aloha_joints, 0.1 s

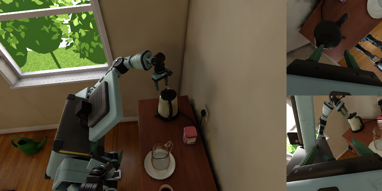R joints 84 66 12 141 -47 64 34, 266 -180 403, 22 95 -24, 85 -31 -43, 110. L joints 149 45 -94 75 -69 101 -25, 575 302 290, 8 -16 -98, -86 -51 1, 66. Torso joints 348. Camera 462 -565 1167, -2 67 -74, 99 -6 -8
[2.608, 0.779, -1.638, 1.313, -1.207, 1.770, -0.441, 0.60, 1.464, 1.149, 0.212, 2.458, -0.815, 1.112, 0.601, 1.00, 0.348]

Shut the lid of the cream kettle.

[2.650, 0.853, -1.607, 1.473, -1.168, 1.802, -0.335, 0.60, 1.463, 1.149, 0.213, 2.458, -0.816, 1.113, 0.601, 1.00, 0.348]
